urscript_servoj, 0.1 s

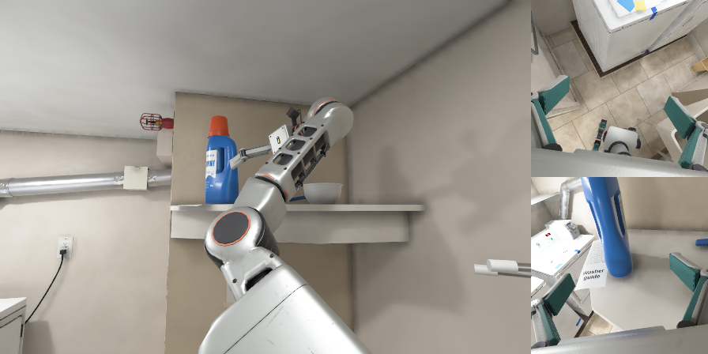R joints 122 19 35 73 92 145 -105, 485 -700 1631, 92 -25 -31, -26 -96 0, 144. L joints 159 44 -98 92 -113 135 -172, 429 289 1518, 55 0 -84, 11 -99 7, 144. Torso joints 346. Camera 83 -75 1517, 50 -86 12, -86 -50 0
servoj([2.1233, 0.3250, 0.6147, 1.2766, 1.6100, 2.5340, -1.8315]) # right
rq_move(0) # right
servoj([2.7761, 0.7603, -1.7087, 1.6060, -1.9737, 2.3476, -3.0084]) # left
rq_move(0) # left
set_torso([0.346])

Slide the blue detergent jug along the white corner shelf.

servoj([2.1366, 0.3129, 0.6451, 1.2587, 1.6058, 2.5235, -1.8425]) # right
